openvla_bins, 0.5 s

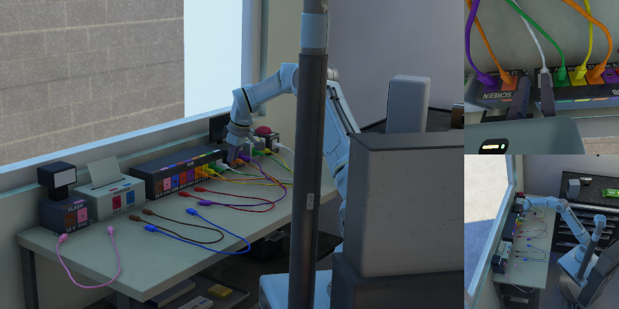R -3 10 1956, -24 88 41, -49 26 -83, 19. Base. Camera 651, 1 -96 -29

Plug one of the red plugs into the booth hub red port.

79 154 51 128 96 119 68 128 128 128
